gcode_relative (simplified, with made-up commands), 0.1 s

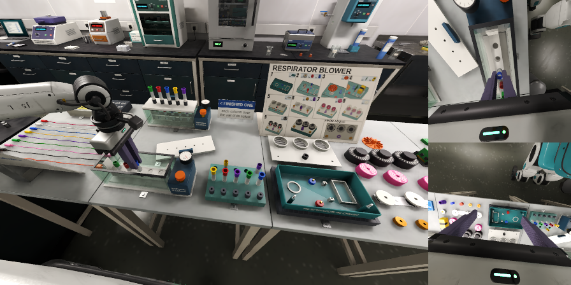R 320 -380 367, 0 0 -100, 0 100 0, 128. L 416 329 94, 0 1 -100, -100 -2 0, 15. Base. Head 9 46. Camera 150 13 515, 69 11 -71, 16 -99 0

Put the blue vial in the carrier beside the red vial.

T2 G91 G1 X0.0 Y-0.1 Z-3.8 A0.0 B0.0 C0.0 S13.3
